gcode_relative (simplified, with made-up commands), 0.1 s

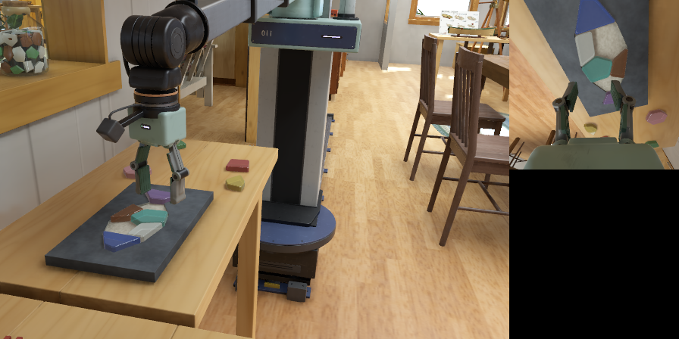R 988 -83 66, 0 0 -100, -28 -96 0, 56. Camera 1594 184 357, -92 -17 -36, -20 98 4

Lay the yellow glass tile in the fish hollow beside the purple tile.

G91 G1 X-17.4 Y6.6 Z0.2 A0.2 B0.1 C3.7 S49.3
